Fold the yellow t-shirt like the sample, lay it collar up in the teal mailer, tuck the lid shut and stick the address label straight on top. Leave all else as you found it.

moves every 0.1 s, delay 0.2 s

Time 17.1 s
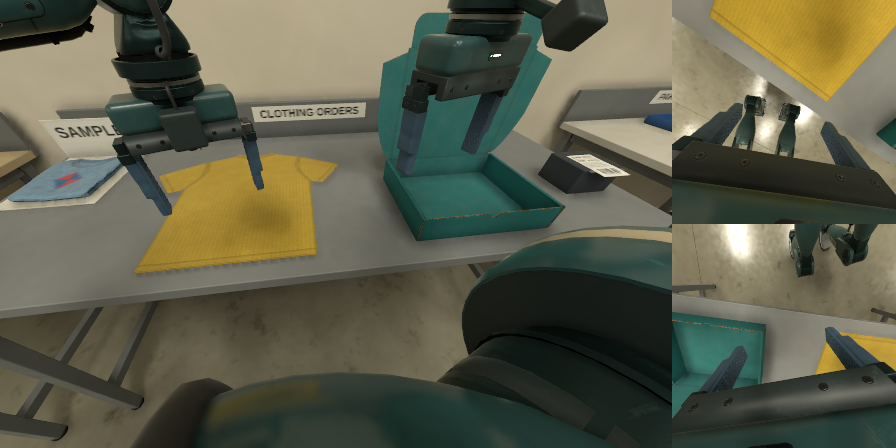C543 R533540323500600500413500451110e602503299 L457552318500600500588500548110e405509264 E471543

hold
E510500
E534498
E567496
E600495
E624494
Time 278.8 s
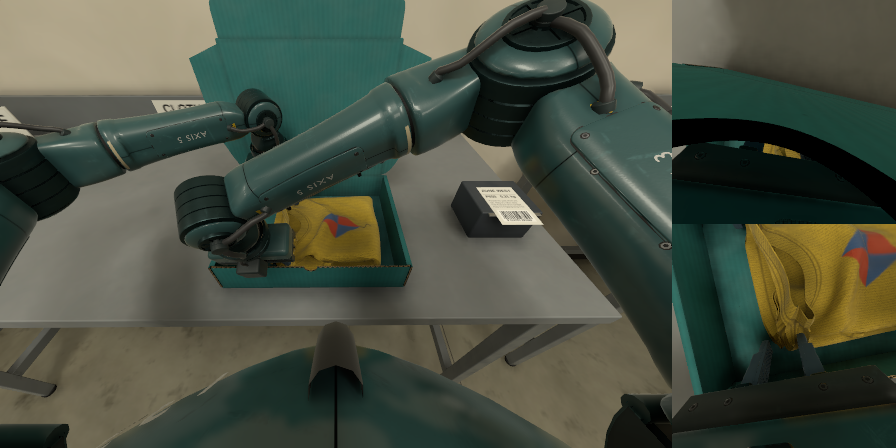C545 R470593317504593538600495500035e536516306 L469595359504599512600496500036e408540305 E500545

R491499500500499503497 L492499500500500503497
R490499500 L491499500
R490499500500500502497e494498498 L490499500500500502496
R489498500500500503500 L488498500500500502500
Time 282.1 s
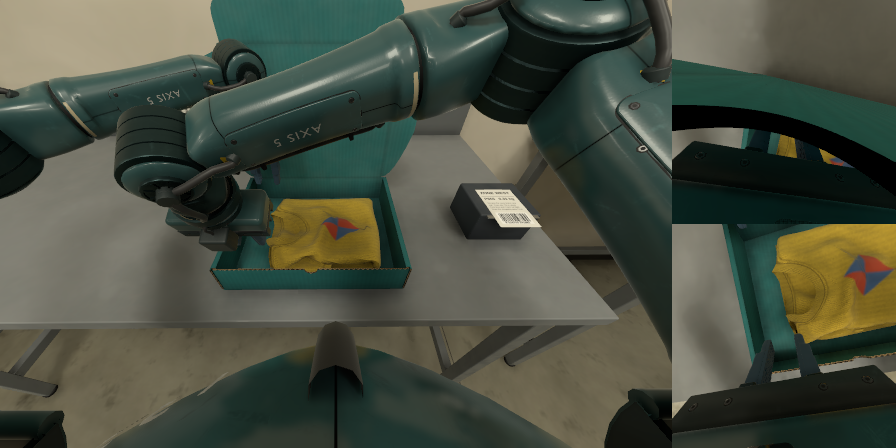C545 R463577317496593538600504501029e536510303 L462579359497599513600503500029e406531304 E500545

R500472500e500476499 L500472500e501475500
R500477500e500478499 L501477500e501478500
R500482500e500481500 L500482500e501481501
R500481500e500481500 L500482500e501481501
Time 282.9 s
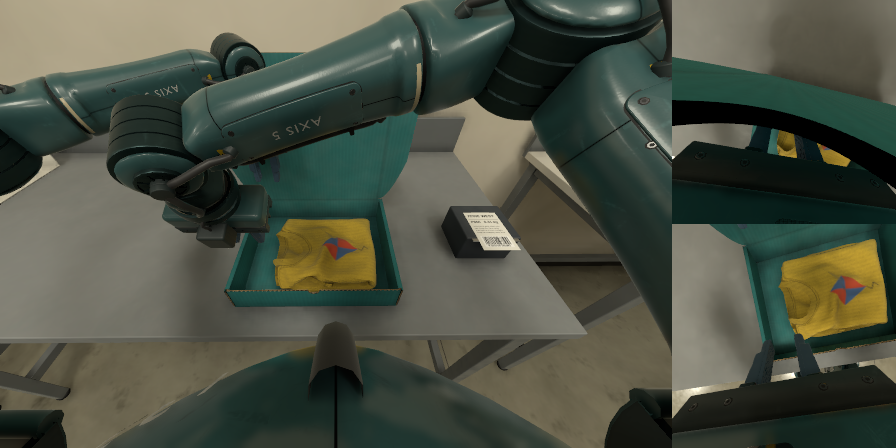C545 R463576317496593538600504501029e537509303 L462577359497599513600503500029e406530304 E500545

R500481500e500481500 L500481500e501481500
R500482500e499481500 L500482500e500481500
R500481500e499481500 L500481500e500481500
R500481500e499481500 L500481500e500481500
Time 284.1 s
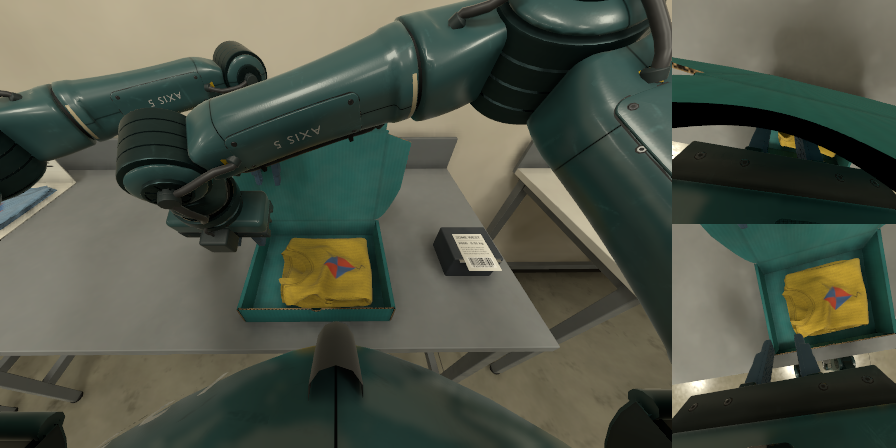C545 R463578317496593538600504501029e536510304 L462579359497599512600503500029e406532304 E500545

R504499500500499500500 L497498499
R507498500500498500500 L496496499499499500500
R509497500500498500500 L495494499
R510496501500497500500 L494494499499498499500
R510497500501496500500 L493494498
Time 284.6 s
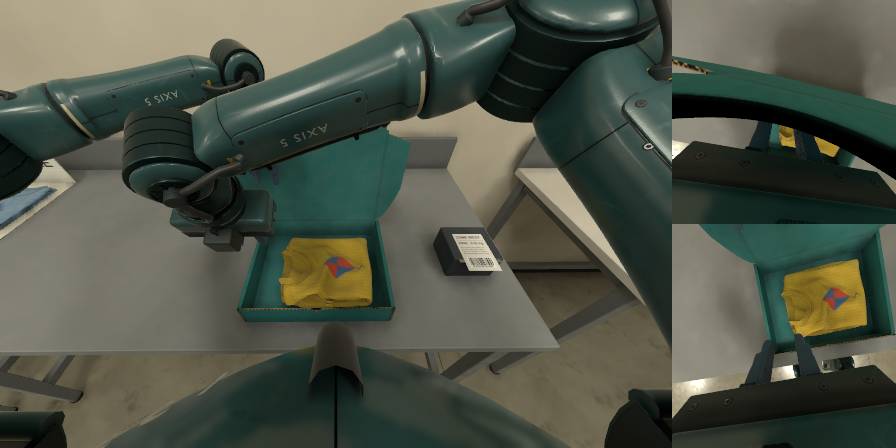C545 R465577317496593538600504502029e539509304 L461578358497599512600503501029e405531303 E500545

R511496501501496500500 L493493498
R513496501500496500500 L493493498499498500500
R514495501500496501500 L492493498
R515495501500496501500 L491492499499498499500
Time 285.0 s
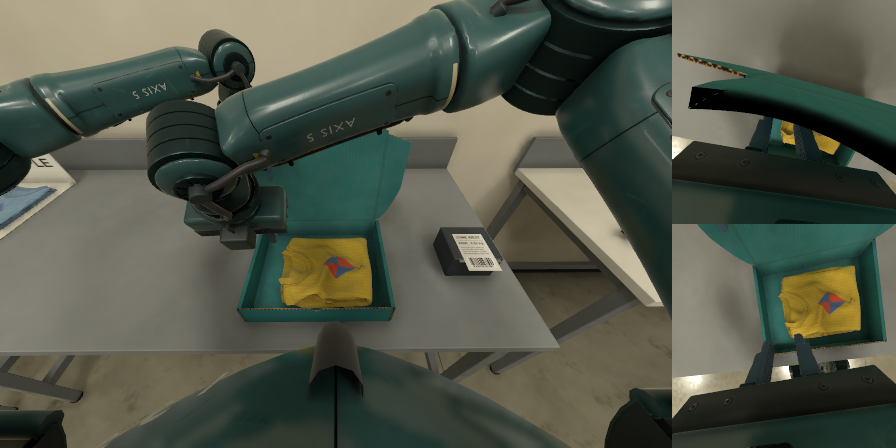C545 R470576317494592538600504508029e545508305 L458576358497599511600502503029e403530302 E500545

R515495501501495500500 L490491498499498499503
R516495502501495500500 L490491498499498499500
R518495502500495500503 L491492499500498499500
R519494502500495500500 L490492499499497499500
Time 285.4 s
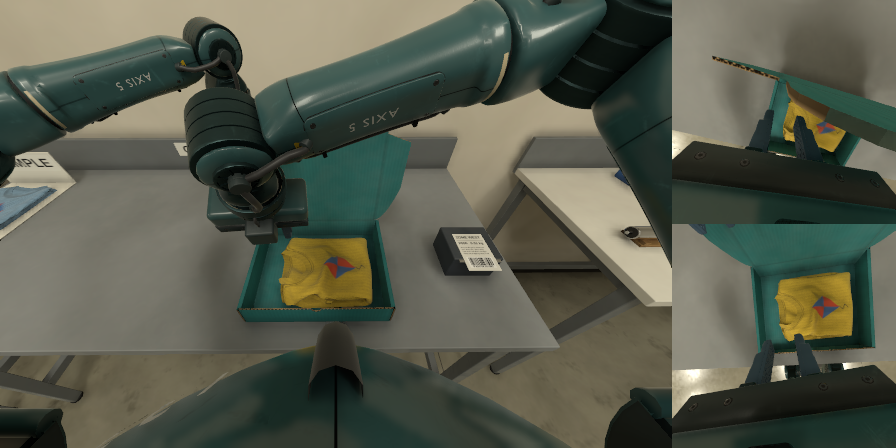C545 R476574317490592539599505514029e554507305 L454572357498600509600501506032e401529300 E500545

R519494502500494500500 L490491498499497499500
R520494503501494500500 L490491498499497499500
R521494503501494501500 L490491499499497499500
R522494504501494501500 L489491500499497499500
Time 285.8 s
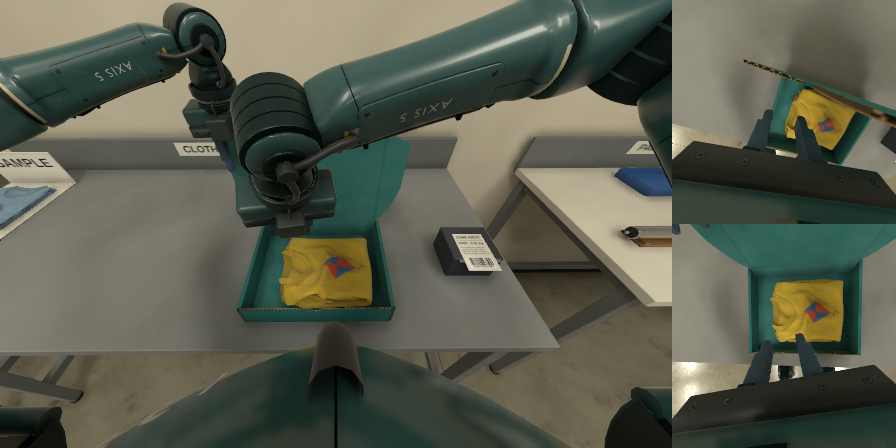C545 R484571318486591538597505522032e565507304 L450569356499600509600500510032e398528299 E500545

R523493504500493500500 L489491500499497499503
R523493504500492500500 L489492499498496498500
R524492505501491500503 L490492499497493497500
R526492508501489501500 L490492499496490496500
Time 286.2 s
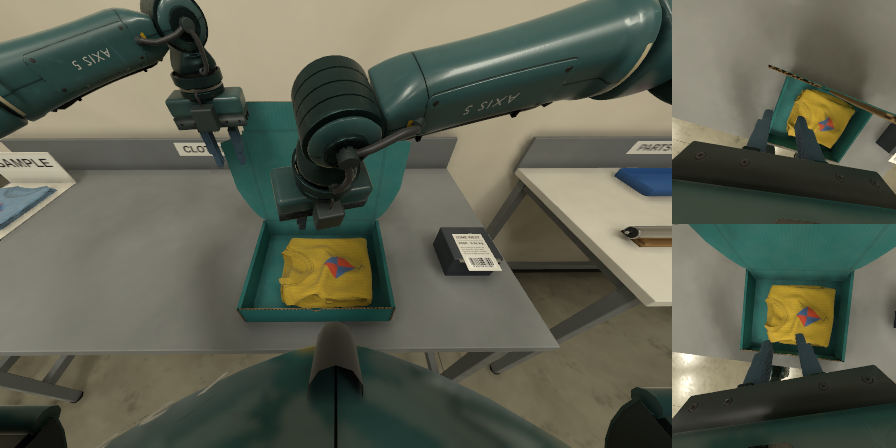C545 R493569320482591538595506532032e578508302 L446565356501600507599498514035e396527297 E500545

R528491511501487501500 L490492500495487495500
R530491516501485501500 L489492500495486495500
R531490519502485501500 L489492500495486494503
R532489522502485501500 L489492501495486494500
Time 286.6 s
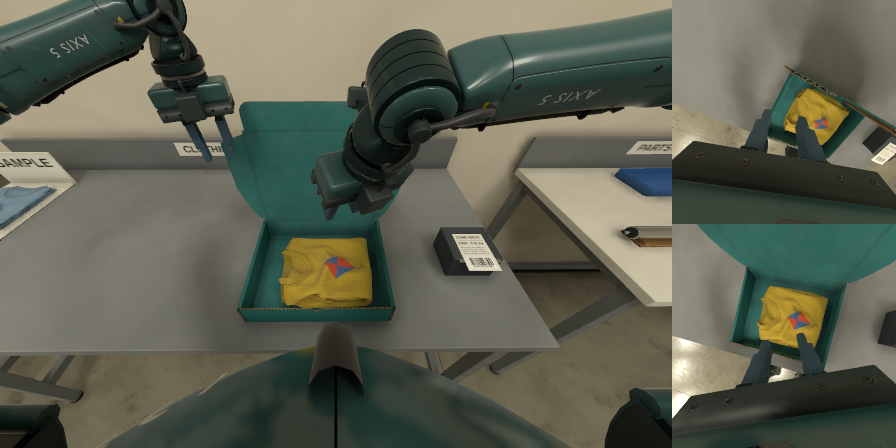C545 R504565323474590536588506548035e594513297 L441562356507600501595493530035e395527296 E500545

R532489524501485501503 L489492502495485494500
R532489527501485501500 L490492502494485494500
R531490528502485501500e519511486 L491493502494486494500
R530490528502485501500 L492494502495486495500
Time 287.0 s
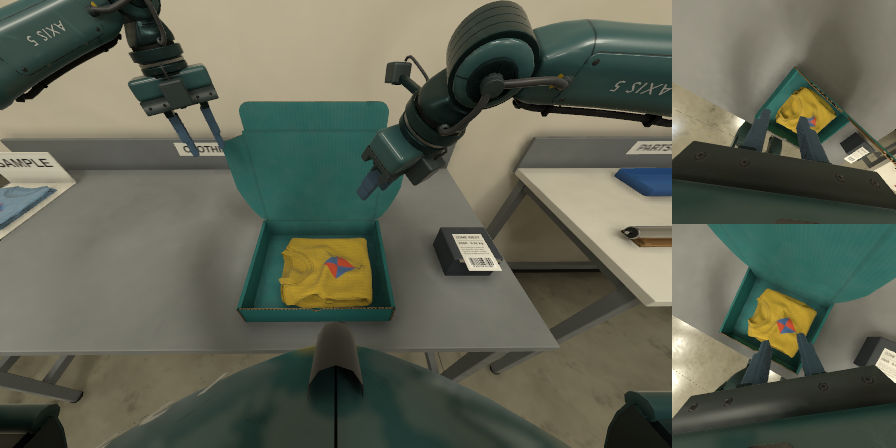C545 R518561333464588532575507565038e608520289 L437558356515599496586489550038e394527295 E500545

R528491528502485501500 L493495503495486495500
R525492527501485501500 L494495503495486494500
R521494526501485501500 L496497504495486494503
R517495524502485501500 L498498504495486494500
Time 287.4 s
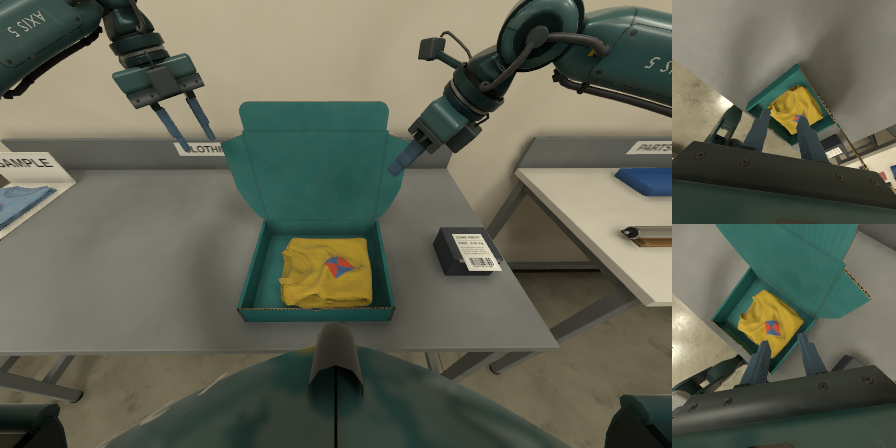C545 R531557344456586526559506580038e612525286 L433556358524597493573487567038e394527295 E500545

R513496521502486501500 L500499504495487495500
R510498518502487501500 L501499504495487495500
R506499517502489501500 L500500505495488495500
R505500515501490501500 L500500506496488495500
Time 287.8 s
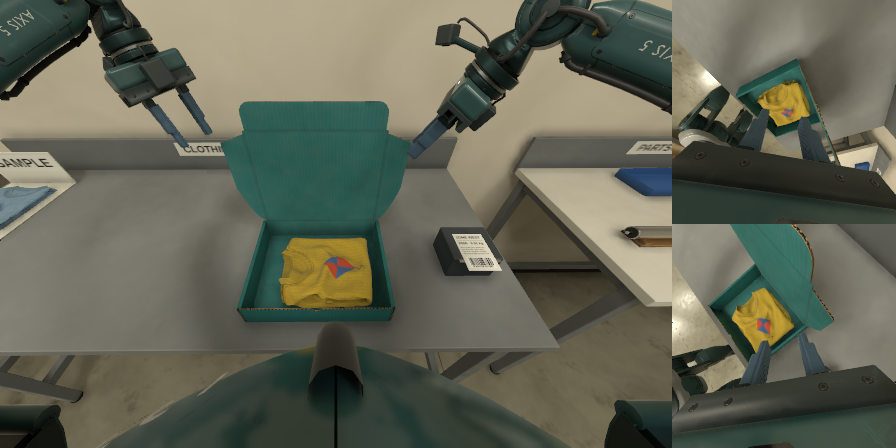C545 R538555354450585518542505591038e610527289 L433555359534594492557487581041e394528295 E500545

R504500514501491501500 L501500506496488495500
R504500513501492500500 L501499506496488495500
R503500512501493500500 L501500507496489496500
R503500512501493501500 L500500508496490496500
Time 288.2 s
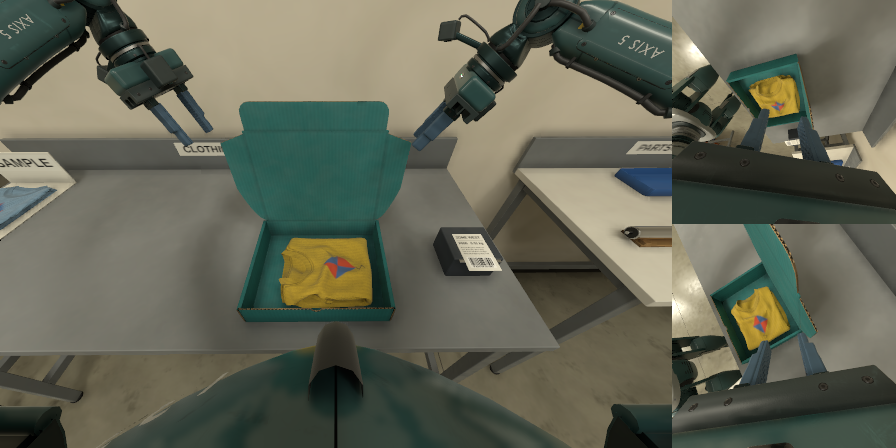C545 R540555360447584513528503596038e606529293 L433555361542590492540489591041e394529296 E500545

R503501511501493501500 L500501508496490496500
R502501510501493501500 L501501507496490496500e502498502
R501500509501493501500 L501501507497491496500
R501500508501494500500 L500500507497491496500
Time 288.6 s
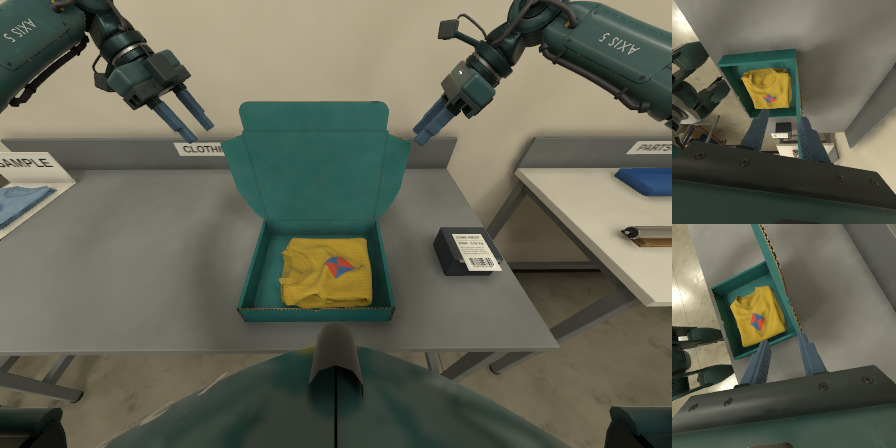C545 R541555365445583508518502598038e602529296 L433555365548587494525493596041e396529297 E500545

R501501507501494500500 L500501507497492497500
R501502507500495500500 L501501507498492497500
R501501507500495500500 L501501507498493497500
R501501506501496500500 L500501506497493497500
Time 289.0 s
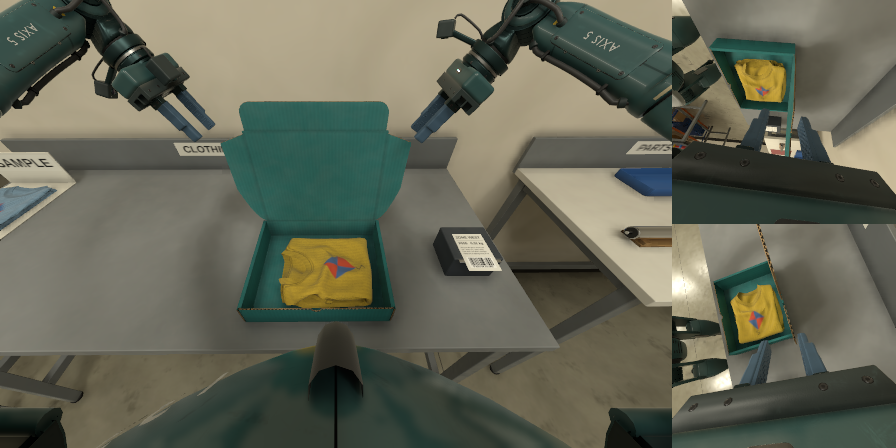C545 R542555368443582504509501600038e598530300 L433555368553585496513496599041e396529298 E500545

R500501505501496501500 L500501505498494498500
R500501504500496501500 L501501505498495498500
R500501503500497500500 L501501504499496498500
L500501503499497499500
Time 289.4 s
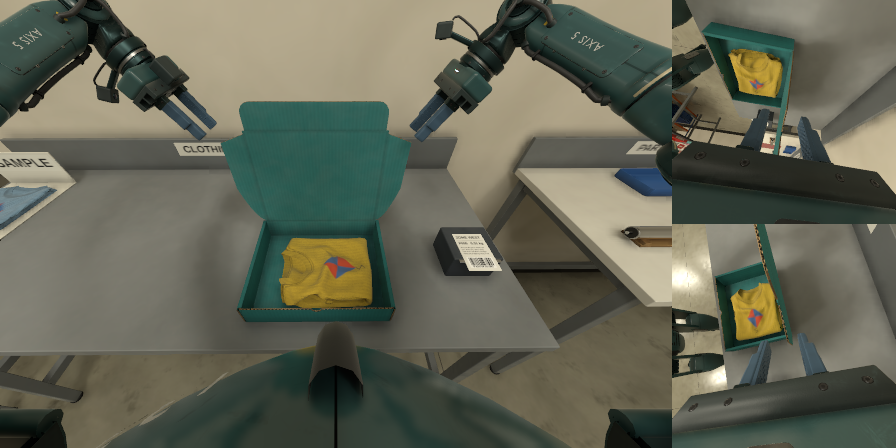C545 R542556370443582501502500600038e595530302 L433556370556583499503499600041e397530298 E500545

R500500501
hold
hold
R500503501500499500495 L504503499500500500493
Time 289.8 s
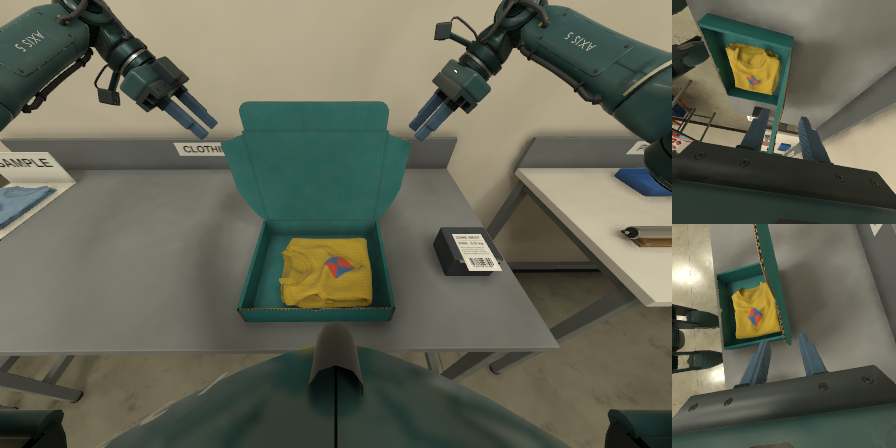C545 R542556371443582500501500600038e594530302 L433556371558582500500500600041e397530298 E500545

R500507501500499500489 L507507498500500500487
R497511501 L509511499
R493513500500500500494 L509512500500500500494
R490515500 L510514500
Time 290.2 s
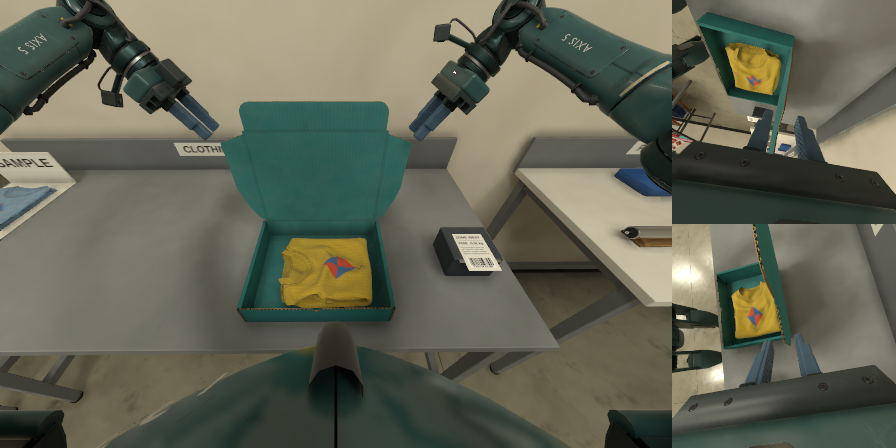C545 R542558371443582500500500600027e593531303 L435558371557582500500500600028e396532298 E500545

R490515500500500500494 L510515500500500500494
R490515500 L510515500
R490514500500500500496 L509513501500500500496
R492511500 L508511500
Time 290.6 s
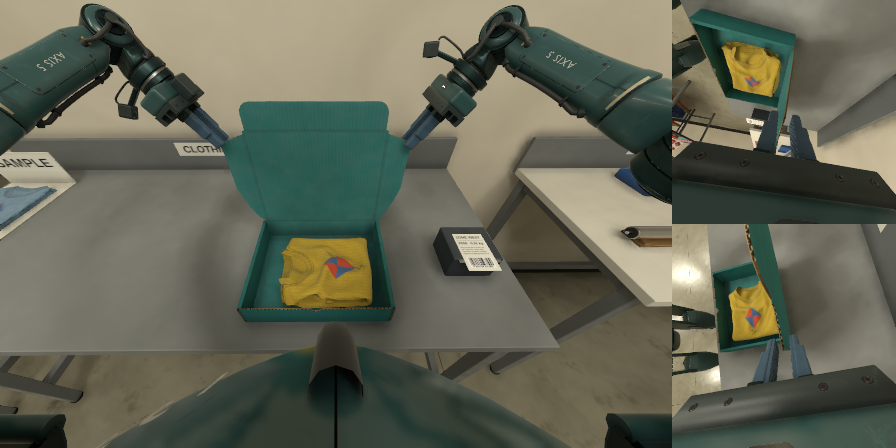C545 R538564372443582500500500600015e593534303 L440564371557582500500500600016e396535298 E500545

R494508499 L506508500
L503504500
hold
hold
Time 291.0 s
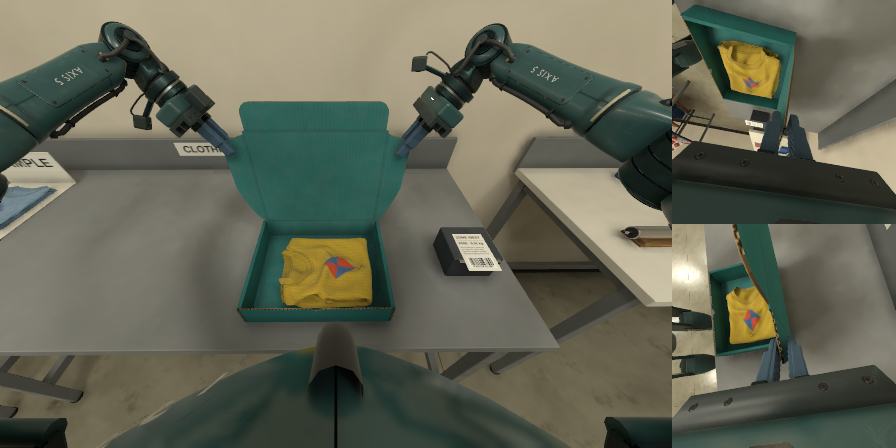C545 R535568371443582500500500600011e593535303 L443568371557582500500501600012e396536298 E500545

R500500501501500500497 L500500500500500500497
L500501500
R500501500
hold
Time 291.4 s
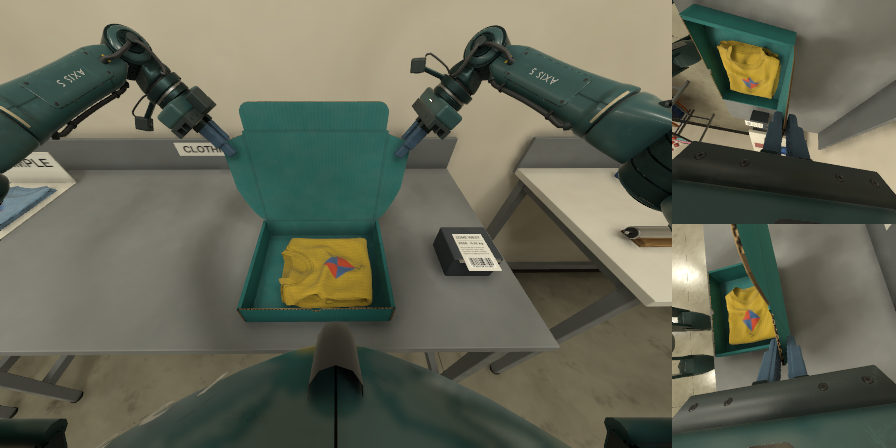C545 R535568372443582500500499600007e593535303 L443568371557582500500500600008e396536298 E500545

hold
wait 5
R499500499500503501500 L500500499500497500500
R499500498500506501500 L501500498500494500500
R500500497500510500500 L501500497500491500500
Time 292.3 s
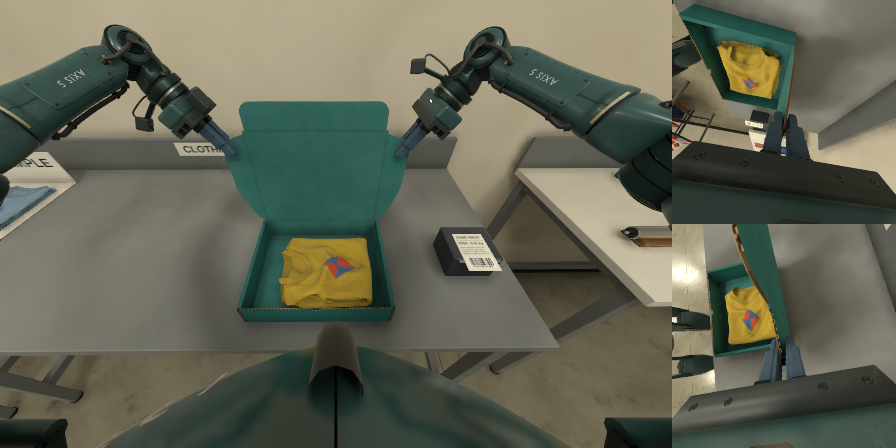C545 R535568371443582501501499600007e594536303 L443568370557582500498500600008e395536298 E500545

R501500497500512500500e514494491 L500500497500489500500
R500500497500513500500 L500500496500487500500
R500500496500514500500 L501500496500486500500
R499500496500515500500 L501500496500485499500
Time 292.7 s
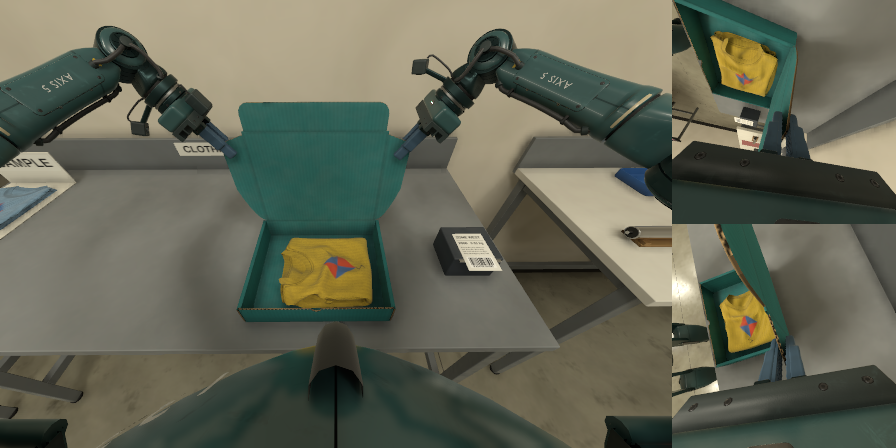C545 R535568370443582510517500599007e599534300 L443568369556582509483501599008e390537293 E500545

R499500496500516500500 L502500496500484499497
R498499496501517500500 L502500496500483500500
R498500496501517500500 L502500496500483500504e488495486
R497500496501517500500 L502500497500483500500e491494489
